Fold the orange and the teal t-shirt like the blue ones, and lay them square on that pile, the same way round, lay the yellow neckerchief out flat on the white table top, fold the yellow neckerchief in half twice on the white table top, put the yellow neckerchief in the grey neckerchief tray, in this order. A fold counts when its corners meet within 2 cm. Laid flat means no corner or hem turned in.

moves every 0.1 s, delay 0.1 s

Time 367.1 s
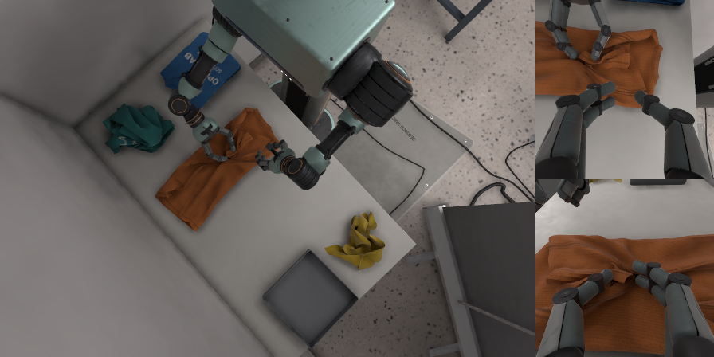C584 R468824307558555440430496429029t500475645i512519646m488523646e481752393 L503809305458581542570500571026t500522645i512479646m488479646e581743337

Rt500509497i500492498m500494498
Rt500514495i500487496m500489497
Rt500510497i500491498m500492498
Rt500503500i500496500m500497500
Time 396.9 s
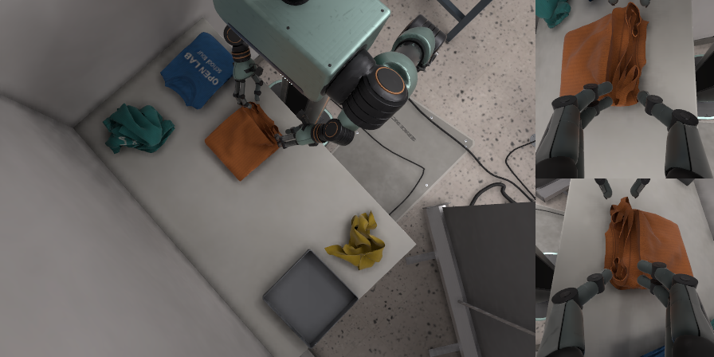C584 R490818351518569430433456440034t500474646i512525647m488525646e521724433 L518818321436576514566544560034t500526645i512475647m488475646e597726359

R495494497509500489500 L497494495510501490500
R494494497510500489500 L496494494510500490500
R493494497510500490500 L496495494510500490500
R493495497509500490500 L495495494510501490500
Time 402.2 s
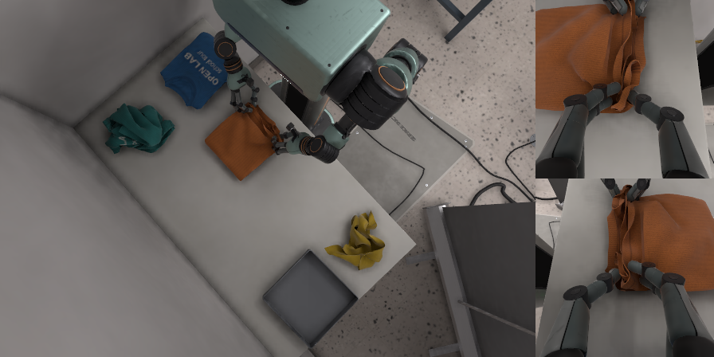C584 R488826349530573439428476435016t500487646i512512647m488528647e514735429 L514826320447579531572523565013t500511646i512487647m488475647e591739350

Rt500506500i500495500 L500502501t500493499i500506499
Rt500506500i500494500 Lt500493499i500507499
Rt500506500i500494500 Lt500493499i500508499
Rt500506499i500493499 L499502500t500498499m500501500
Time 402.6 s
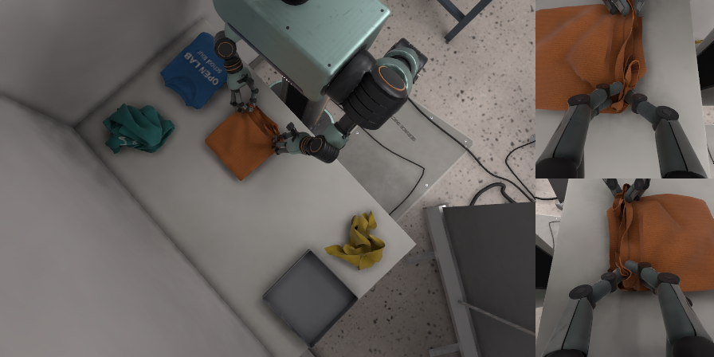C584 R488827349530573439428476435009t500492646i512508648m488528647e514735429 L514826320447579531572523565008t500507647i512490648m488474647e591739350

R500503499t500503499i500496499m500498500 Lt500491496i500508497m500506499
Rt500514493i500488494m500489498 Lt500480489i500517492m500516496
R500502499t500524485i500480489m500480494 Lt500470482i500524487m500524492
Rt500530480i500474485m500475492 Lt500470480i500526485m500525491
hold
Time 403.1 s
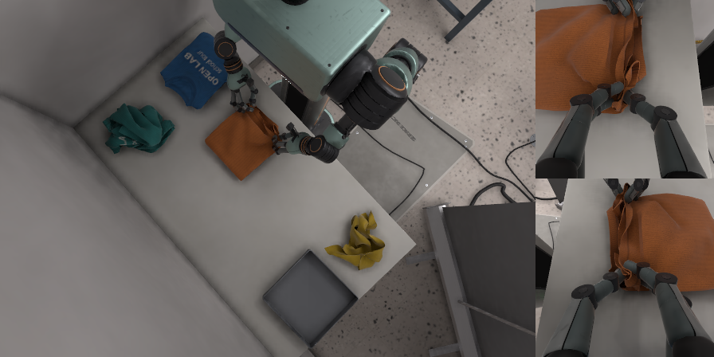C584 R488826349530573439428475435004t500495645i512507648m488526646e514735429 L514826320447579531572523565003t500504646i512491648m488479646e591739350

R501503500 L500502500
R501503500t500525483
R500503500 L500502500t500472481
hold
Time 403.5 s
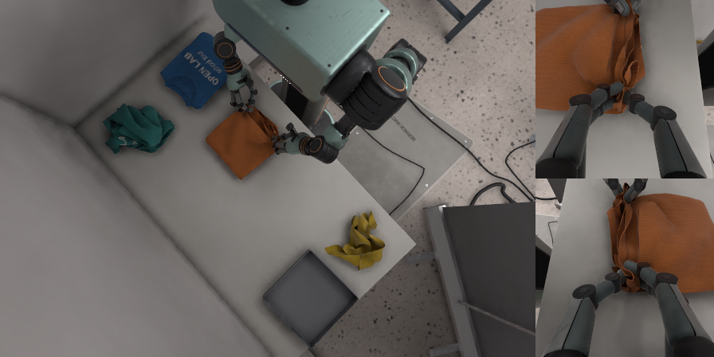C584 R488826349530573439428475435000t500498644i512507647m488520644e514735428 L514826320447579531572523565000t500503645i512490648m488482645e591739350

L499502499
R500503500
L499503499m500518493
R500503499m500484495 L499502499
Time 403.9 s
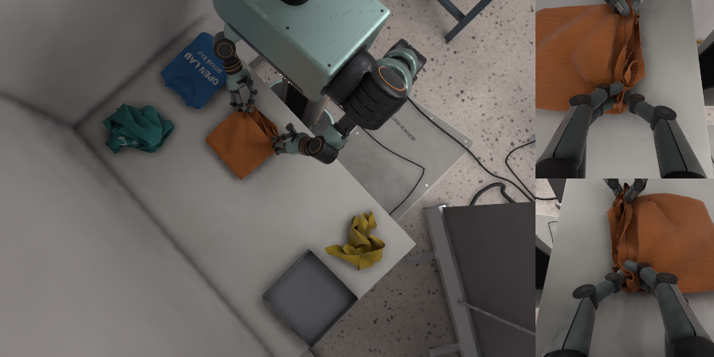C584 R488826348530573439428475435000t500498644i512507647m488520644e514735428 L514826319447579532572523565000t500503645i512490648m488482645e591739350

L499502499
R499503499 L499502499
hold
L498502498
hold
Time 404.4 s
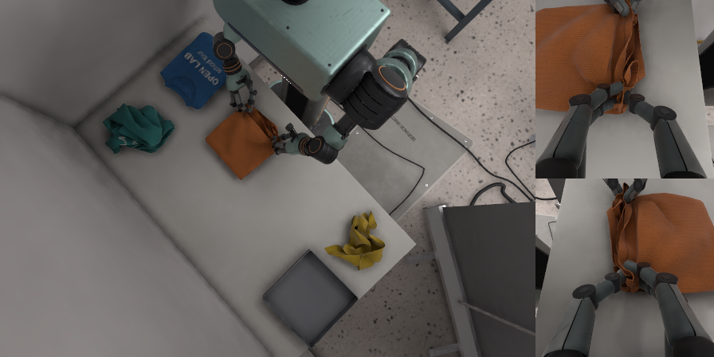C584 R487826348531573439428476435000t500498644i512507647m488519644e514735428 L514826319447579532572523565000t500503645i512490648m488482645e591739350

L499502499
hold
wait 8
R499501499502500498500 L499500499
R499498499 L498498499502500498500
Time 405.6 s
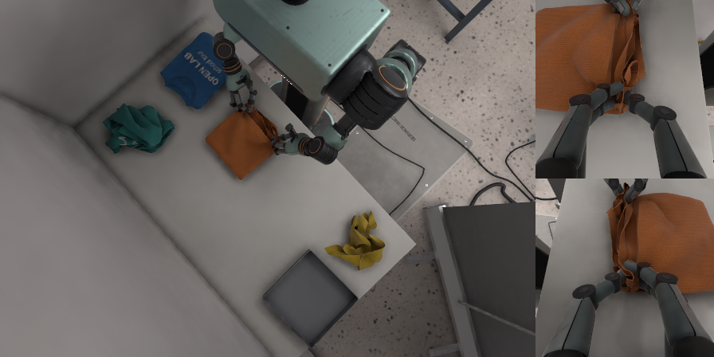C584 R487826348531573439428476435000t500498644i512507647m488519644e514735428 L513826319447579532572523565000t500503645i512490648m488483645e590739350

R498493498503500496500 L497493498503500496500
R497489498505500495500 L497488496504500495500
R496485497505500494500m500485495 L497485496505500495500
R496485497505500494500t500526483 L497485497505500496500
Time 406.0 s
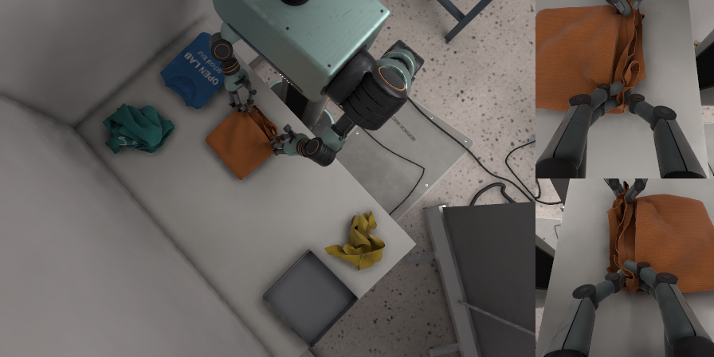C584 R487824348534574442427482434000t500498644i512507647m488518644e514736428 L513824318450580534573517566000t500503645i512490648m488485645e589740350

R496485497505500495500 L497485497505500496500i500527486
R496484497505500495500 L497484497505500495500
R497484497505500495500 L497485497505500495500
R497486497504500495500 L496486497505500496500
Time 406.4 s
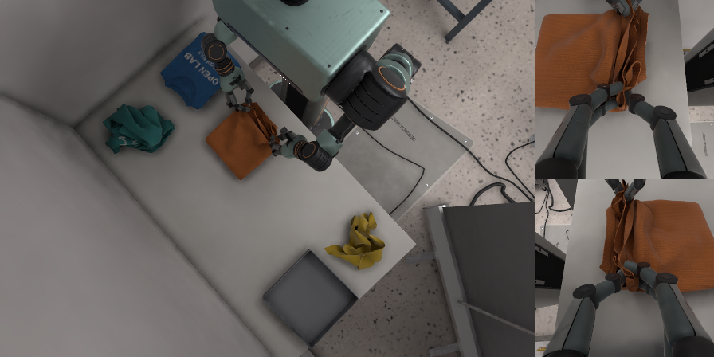C584 R486817347539575447426492433000t500498644i512507648m488517644e513737427 L512817317455580540574508567000t500503645i512490648m488485645e588742348

R497489498503500496500 L497489497504500497500
R498493499502500497500 L499493498
L500497499501500499500
R500499500
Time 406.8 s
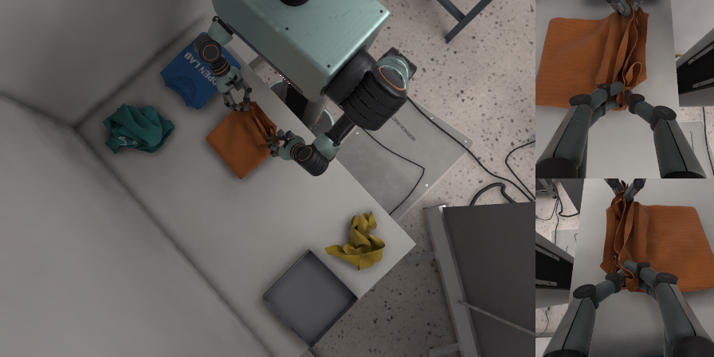C584 R485813346543575451426499433000t500498644i512507648m488517644e512738426 L511813316459580544574501567000t500503645i512490648m488485645e586744347

hold
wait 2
R499498499 L499498500
R499492499e500493499 L499492500e499493500
R500483500e500484499 L500483500e499484500
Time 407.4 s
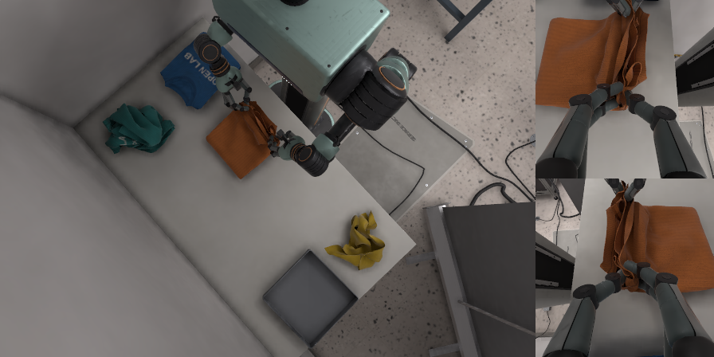C584 R485812346544575451426499433000t500498644i512507648m488517644e512738426 L511812316459580544574501567000t500503645i512490648m488485645e586744347

R500476500e501478500 L500476500e500478500
R500473500e501478500 L500473500e500478501
R500476500e501479499 L500476500e499479501
R500479500e500480499 L500479500e499480500
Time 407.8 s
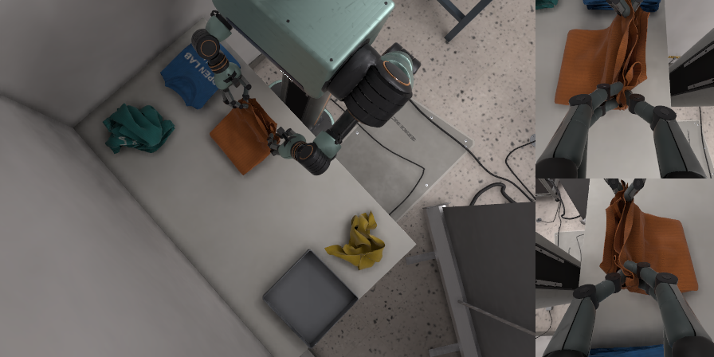C584 R485803346544575451426499433000t500498644i512507648m488517644e512731426 L511803316459580544574501567000t500503645i512490648m488485645e586736347

R500480500e499480499 L500480500e499480499
R500480500e499480499 L499479499e499479499
R500482500e499480499 L500482500e499480499
R499485500e497482499 L500486500e499481498
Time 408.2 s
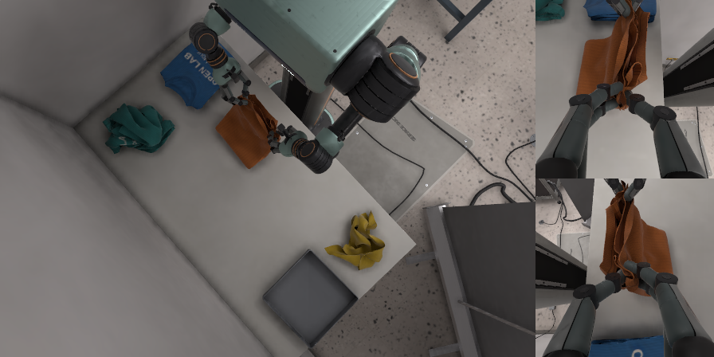C584 R485795346544575451426499433000t500498644i512507648m488517644e512722426 L511795316459580544574500567000t500503645i512490648m488485644e586728347

Re497490499 Le499489498
hold
hold
hold
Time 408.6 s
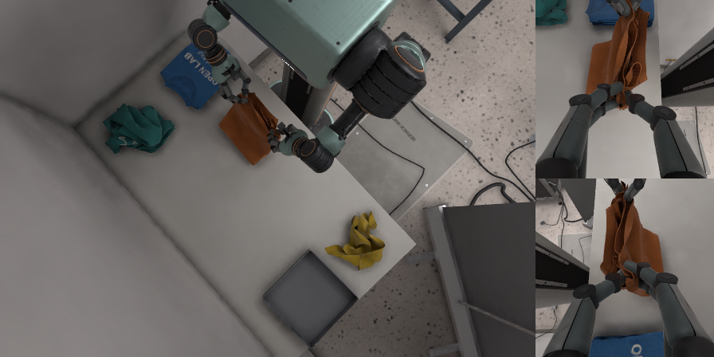C584 R485792346544575451426499433000t500498644i512507648m488517644e511717426 L511792317459580544574500567000t500503645i512490648m488485644e586723346

hold
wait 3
R498498499500500501500 L498498499
R496497498499500502500 L496497498501499500500
R492495496498499504500 L493494497503498501500
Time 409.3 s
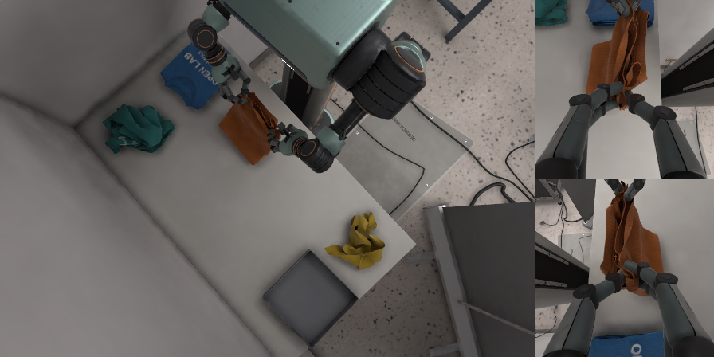C584 R484791346543575451426499433000t500498644i512507648m488517644e512717426 L511791316459580544574500567000t500503645i512490648m488485644e586723347

R488493494497499507500 L490493497505497502500
R483489491495499510500 L486490496507495502500
R480487490494499511500 L483488494508494502500
R477486489493499512500 L481487494508493503500
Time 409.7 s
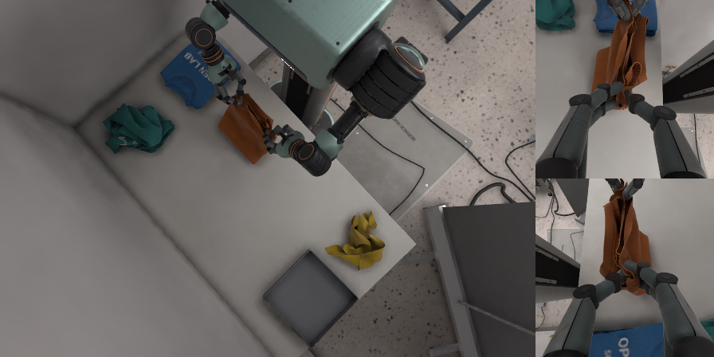C584 R480788344537577448427489432000t500498644i512507648m488517644e512717426 L507788315456576547571498570000t500503645i512490648m488485644e585725344

R476486489493499513500 L480487494508493503500
R477486489493500513500 L481487495508493503500
R477486489493500513500 L481487494508493503500
R478487489493499513500 L482487494508493503500
